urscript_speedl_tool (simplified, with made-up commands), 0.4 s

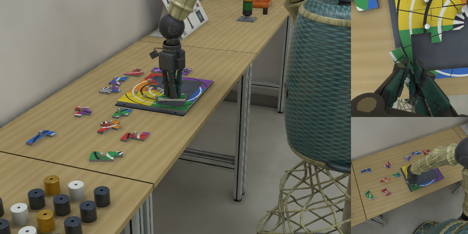R -18 671 1637, 0 100 -1, 70 1 72, 11. Base. Camera 747, 0 43 90, 100 1 0

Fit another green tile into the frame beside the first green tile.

speedl(in_tool([0.071, 0.047, 0.032, 0.01, 0.00, 0.66]), a=5)
rq_move(239)
set_base([0.000, 0.000, 0.000])
